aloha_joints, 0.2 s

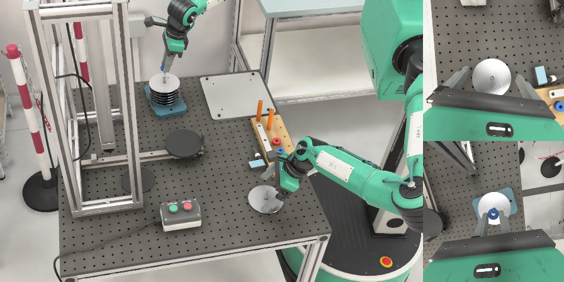R joints 84 20 -88 69 -105 76 37, 766 -93 155, 26 5 -97, 22 -98 0, 25. L joints 82 76 -120 133 28 -54 -102, 451 337 40, 50 -3 -86, -6 -100 0, 110. Torso joints 641. Base. Camera 651 1314 1231, -2 -70 -71, -100 -1 4
[1.436, 1.323, -2.091, 2.323, 0.487, -0.945, -1.773, 1.00, 1.468, 0.355, -1.534, 1.207, -1.826, 1.324, 0.652, 0.23, 0.641, 0.000, 0.000, 0.000]

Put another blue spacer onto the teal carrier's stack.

[1.412, 1.308, -2.094, 2.306, 0.458, -0.934, -1.751, 1.00, 1.457, 0.353, -1.534, 1.195, -1.826, 1.313, 0.645, 0.17, 0.641, 0.000, 0.000, 0.000]
